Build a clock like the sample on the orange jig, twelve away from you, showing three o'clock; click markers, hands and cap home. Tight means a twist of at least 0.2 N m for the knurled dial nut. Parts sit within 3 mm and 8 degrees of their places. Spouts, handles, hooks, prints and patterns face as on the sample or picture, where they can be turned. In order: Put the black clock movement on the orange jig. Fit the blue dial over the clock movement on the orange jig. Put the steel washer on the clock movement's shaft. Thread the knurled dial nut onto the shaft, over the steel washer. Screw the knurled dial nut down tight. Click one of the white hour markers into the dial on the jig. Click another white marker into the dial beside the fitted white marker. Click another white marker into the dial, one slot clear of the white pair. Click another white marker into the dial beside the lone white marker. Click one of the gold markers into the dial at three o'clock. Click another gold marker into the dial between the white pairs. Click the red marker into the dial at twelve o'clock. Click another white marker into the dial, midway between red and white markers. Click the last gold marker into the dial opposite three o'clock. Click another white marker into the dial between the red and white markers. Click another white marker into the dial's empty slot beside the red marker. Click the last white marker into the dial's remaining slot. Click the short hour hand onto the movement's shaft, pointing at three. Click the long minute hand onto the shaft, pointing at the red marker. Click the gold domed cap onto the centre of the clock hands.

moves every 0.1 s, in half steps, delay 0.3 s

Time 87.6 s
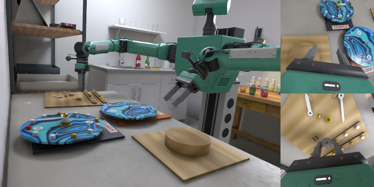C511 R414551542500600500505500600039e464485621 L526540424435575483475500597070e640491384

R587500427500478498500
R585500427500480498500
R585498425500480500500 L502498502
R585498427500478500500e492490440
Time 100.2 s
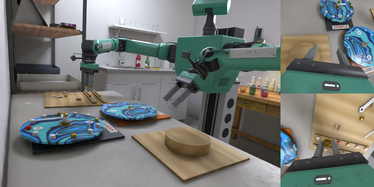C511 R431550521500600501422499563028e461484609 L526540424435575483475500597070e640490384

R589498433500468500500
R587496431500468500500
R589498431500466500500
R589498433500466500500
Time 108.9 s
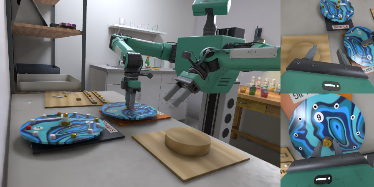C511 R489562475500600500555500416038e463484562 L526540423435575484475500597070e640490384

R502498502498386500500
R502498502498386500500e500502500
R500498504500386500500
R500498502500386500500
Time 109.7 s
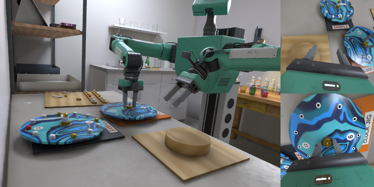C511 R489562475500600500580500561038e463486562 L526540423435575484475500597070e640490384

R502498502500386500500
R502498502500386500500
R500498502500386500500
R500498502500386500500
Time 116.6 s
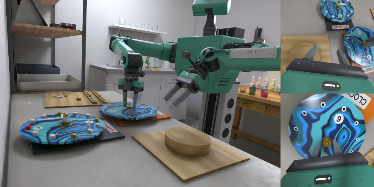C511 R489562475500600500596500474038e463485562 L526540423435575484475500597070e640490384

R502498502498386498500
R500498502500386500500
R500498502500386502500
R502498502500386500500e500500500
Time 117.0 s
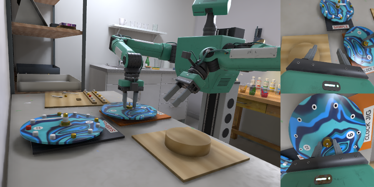C511 R489562475500600500590500543038e463486562 L526540423435575484475500597070e640490384

R502500502500386500500
R500498502500386500500
R500498502500386500500
R500498502500386500500
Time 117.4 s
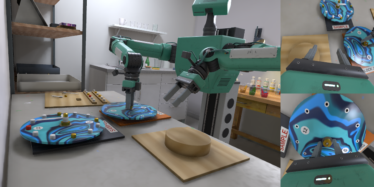C511 R489562475500600500519500598038e463487562 L526540423435575484475500597070e640490384

R502498502500386500500e500500500
R502498504500388500500
R500498504500386500500
R500500502500384498500
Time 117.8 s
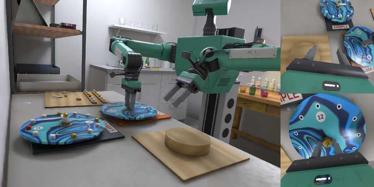C511 R489562475500600500441500581038e463488562 L526540423435575484475500597070e640490384

R500498502500410498500
R502498502500456500500
hold
hold
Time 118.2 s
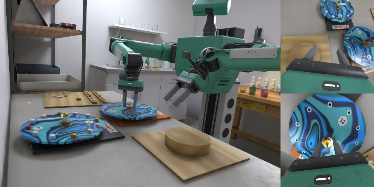C511 R489562475500600500401500512038e463489563 L526540423435575484475500597070e640490384

R500498502500500500483
hold
hold
hold
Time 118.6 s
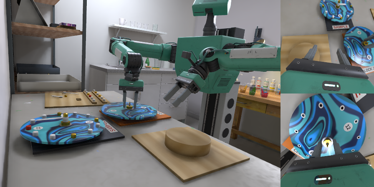C511 R489562475500600500400500492038e463489562 L526540423435575484475500597070e640490384

R500498504498524500500
R500498504500568500492e500496500
R500498502500602500500
R500498502500612500500
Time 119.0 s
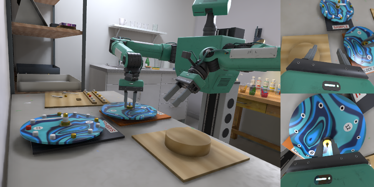C511 R489562475500600501400500492027e463489562 L526540423435575484475500597070e640490384

R500498502500614500500
R500498502500614500500
R502498502500614500500e502492496
R502498502500614500500
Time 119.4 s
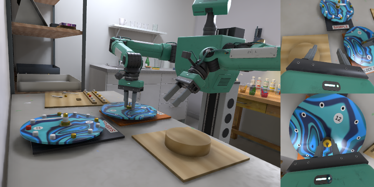C511 R489562475500600500414500551027e463488563 L526540423435575483475500597070e640490384

R502498502500614500500
R500498502500614500500
R500498502500614500500
R500498502500612500500
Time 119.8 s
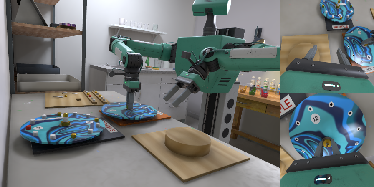C511 R489562475500600500470500595027e463487562 L526540423435575484475500597070e640490384

R500498502500614500500
R500498502500614500500e502496494
R500498502500616500500
R500500502500614500500
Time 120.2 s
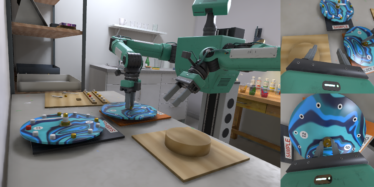C511 R489562475500600500558500582027e463487563 L526540423435575484475500597070e640490384

R500498502500614500500e502494496
R500498502500614500500
R500498502500614498500
R500498502500614500500
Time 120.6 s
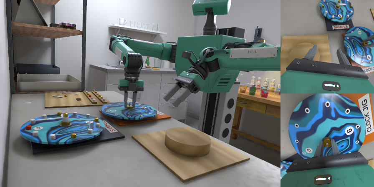C511 R489562475500600500597500523027e463486562 L526540423435575483475500597070e640489384

R500500502500614500500
R500500502500614500500e502494496
R500498502500614500500
R500498502500614500500
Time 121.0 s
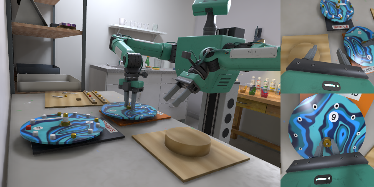C511 R489562475500600500583500444027e463485562 L526540423435575484475500597070e640490384

R500498502500614500500
R500498502500614500500
R500498502500614500500e502494496
R500498502500614500500
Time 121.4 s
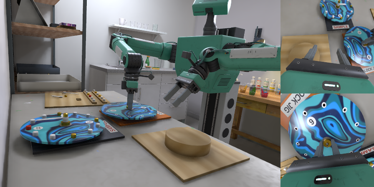C511 R489562475500600500506500400027e463483561 L526540423435575484475500597070e640490384

R500498502500590500500
R500498502500546500500
hold
hold
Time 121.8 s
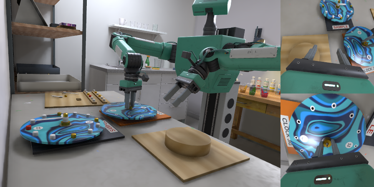C511 R489562475500600500431500428027e464482561 L526540423435575484475500597070e640490384

hold
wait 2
R500498504500500500511
hold
hold
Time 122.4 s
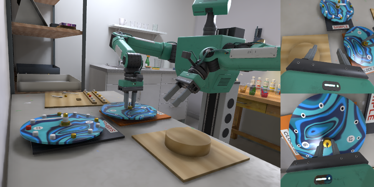C511 R489562475500600500418500443027e464482561 L526540423435575484475500597070e640490384

hold
R502498502500476500500
R502500502498432500500
R502500502498398500500e500508498
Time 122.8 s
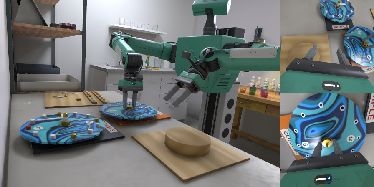C511 R489562475500600500418500443038e464482561 L526540423435575484475500597070e640490384

R500498502500386500500
R500496502500386500500
R500498502500386500500
R500498504498386500500e500506498
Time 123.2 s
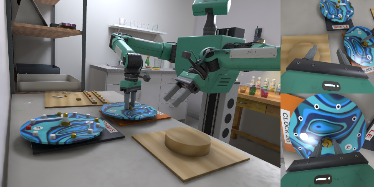C511 R489562475500600500457500410038e464483561 L526540423435575484475500597070e640490384

R500498502498386500500
R500498502498388500500
R502500502500388500500
R502500504500386500500
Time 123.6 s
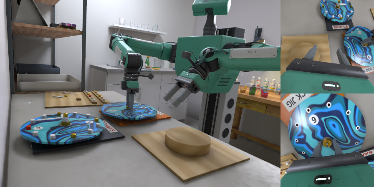C511 R489562475500600500537500407038e463484562 L526540423435575484475500597070e640490384

R502498502500384500500e500502500
R500496502498386500500
R500498502498386500500
R500500504500386500500
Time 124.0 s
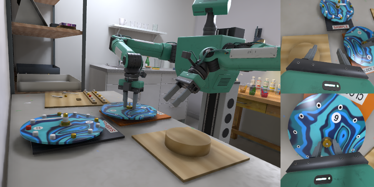C511 R489562475500600500593500463038e463486562 L526540423435575484475500597070e640490384

R500498502500386500500
R500498502500386500500e500500500
R502498502500386500500
R502498502500386500500
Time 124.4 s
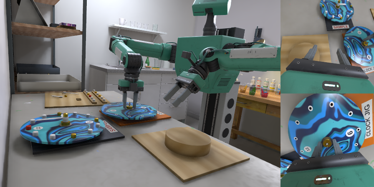C511 R489562475500600500590500543038e463487562 L526540423435575484475500597070e640490384

R500498502500386500500
R500498504498386500500
R500498504498386500500e500500500
R502498502500386500500
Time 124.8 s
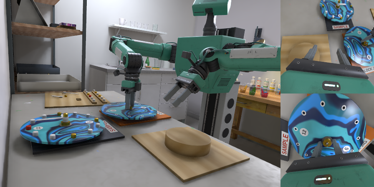C511 R489562475500600500529500596038e463487562 L526540423435575484475500597070e640490384

R502498500500386500500
R502500502500386500500
R500500504500388500500
R500498504500386500500
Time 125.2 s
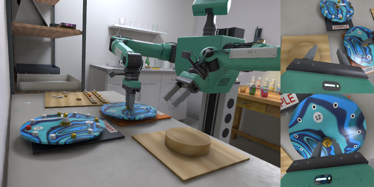C511 R489562475500600500450500586038e463487563 L526540423435575484475500597070e640490384

R500498502500386500500e502500494
R500498502500412500500
R502498502500454500500
hold
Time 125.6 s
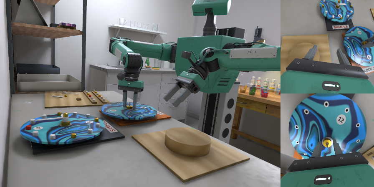C511 R489562475500600500403500522038e463489563 L526540423435575484475500597070e640490384

hold
R500498502500500500484
hold
hold
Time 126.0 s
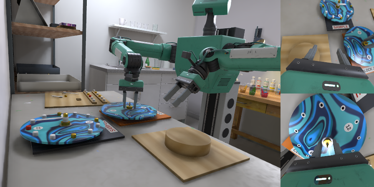C511 R489562475500600500400500492038e463489562 L526540423435575484475500597070e640490384

hold
R500498502500526500500
R500498502500570500500
R500500502500602500490
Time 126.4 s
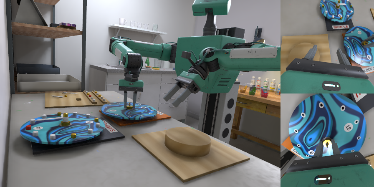C511 R489562475500600500400500492028e463489562 L526540423435575484475500597070e640490384

R500500502500612500500
R500500502500614500500
R502502502500614500500
R502502502500614500500e502492496
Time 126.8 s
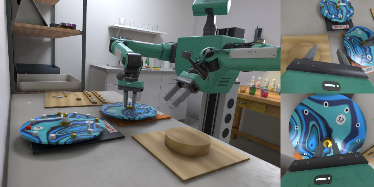C511 R489562475500600500410500543028e463489562 L526540423435575484475500597070e640490384

R502502502500616500500
R500504504502614500500
R500504504502614500500
R500504504502616500500
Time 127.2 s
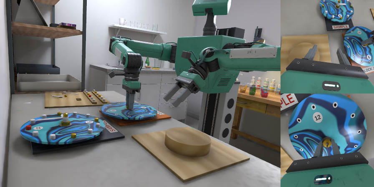C511 R489562475500600500461500592028e463488562 L526540423435575484475500597070e640490384

R500504502502616500500
R500504502502616500500
R500504502502614500500
R500504502500614500500
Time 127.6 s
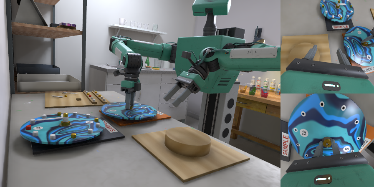C511 R489562475500600500551500586028e463487562 L526540423435575484475500597070e640490384

R500504502500614500500
R500504502500614500500e502496494
R500504502500614500500
R500504502500616500500
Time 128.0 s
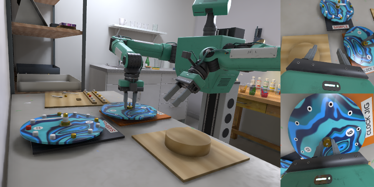C511 R489562475500600500598500521028e463487562 L526540423435575484475500597070e640490384

R500504502500614500500
R500504502500590500500
R500504502500546500500
R500504502500514500500
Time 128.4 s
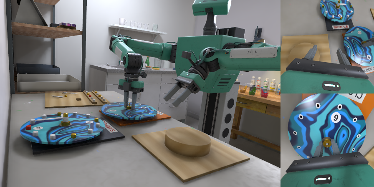C511 R489563475500600500582500442028e463486562 L526540423435575483475500597070e640489384

hold
hold
R500504502500544498500e502496496
R500504502500588498500
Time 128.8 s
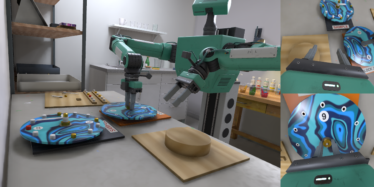C511 R489563475500600500560500420028e463486562 L526540423435575483475500597070e640489384

R500504502500610500500
R500504502500612500500
R500504504500610500500
R500504504500610500500
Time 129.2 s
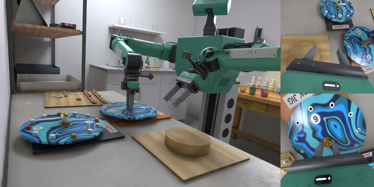C511 R489563475500600500524500403028e463485562 L526540423435575484475500597070e640490384

R500504504500612500500
R500504504500606500500
R500504504500566500500
hold
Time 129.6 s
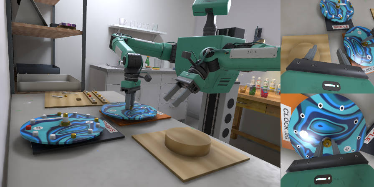C511 R489563475500600500446500416028e463484562 L526540423435575484475500597070e640490384

R500504504500504500500e502494496
Re502498494
hold
hold
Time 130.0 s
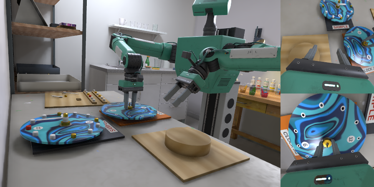C511 R489563475500600500418500443028e463483562 L526540423435575484475500597070e640490384

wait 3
R500500504
R500498504500498500540
R500498504500498500540
R500498502500500500540
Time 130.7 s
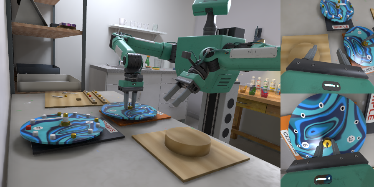C511 R489563475500600500417500444028e464483561 L526540423435575484475500597070e640490384

R500498502500500500540
R502498502500500500540
R502498502500500500540
R502498502500500500540
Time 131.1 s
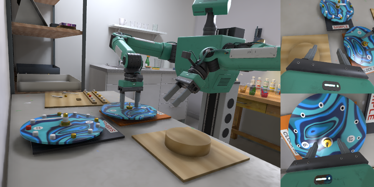C511 R489563475500600500417500444068e464482561 L526540423435575484475500597070e640490384

R500498502500500500540
R500498504500500500535
hold
hold
hold
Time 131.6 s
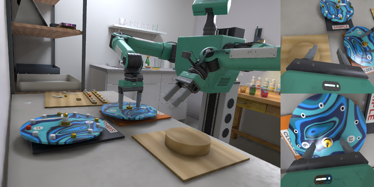C511 R489562475500600500418500443096e464482561 L526540423435575484475500597070e640490384

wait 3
R500500502
R500504502
R502506502
R502508502
R500504502500496500500
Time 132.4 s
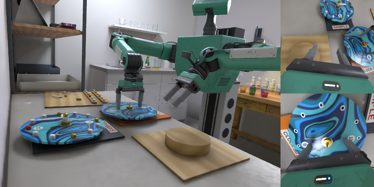C511 R489563475500600500418500443110e464482561 L526540423435575484475500597070e640490384

R500502502500494500500
hold
R500500502
R500496502
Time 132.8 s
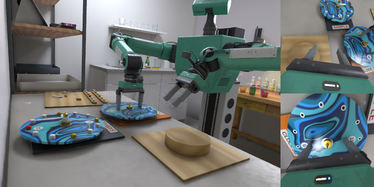C511 R489564475500600500418500442109e464483561 L526540423435575484475500597070e640489384

R500490502500500500460
R502490502500502500460
R502492504500504500460
R502496504500504500460
R500498502500502500470
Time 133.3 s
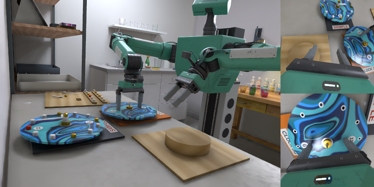C511 R489563475500600500419500441108e464483561 L526540423435575484475500597070e640490384

hold
hold
hold
hold
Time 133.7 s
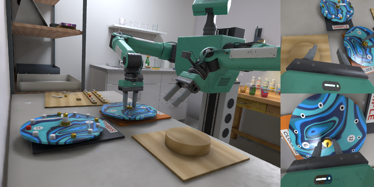C511 R489562475500600500418500443038e464482561 L526540423435575484475500597070e640490384

hold
R500498502500492500500
R500498502498454500500
R502498504498412500500
R500498504500390500500
R500498502500386500500
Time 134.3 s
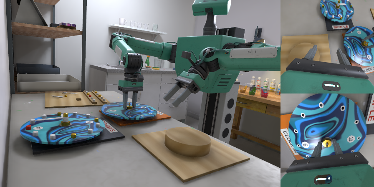C511 R489562475500600500421500439038e464483561 L526540423435575484475500597070e640490384

R500498502500386500500e500502500
R502500502500386500500
R502498502500386500500
R500498502498386500500
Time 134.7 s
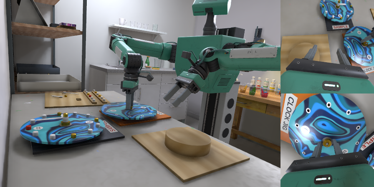C511 R489562475500600500487500401038e463484562 L526540423435575484475500597070e640490384

R500498504498388500500
R500498504500388500500
R502498502500386500500e502502494
R502498500500384500500
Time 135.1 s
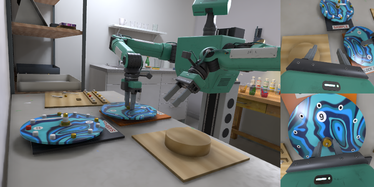C511 R489563475500600500563500423038e463485562 L526540423435575484475500597070e640490384

R500498502500386500500
R500498504500386500500
R500498504498388500500
R500498502498386498500e500506498
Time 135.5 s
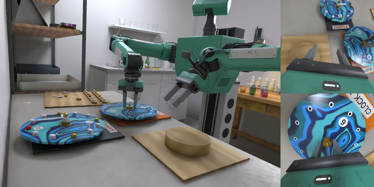C511 R489562475500600500600500494038e463486562 L526540423435575484475500597070e640490384

R500500502500386500500
R502500502500384500500
R502500502500386500500
R500498502500388500500
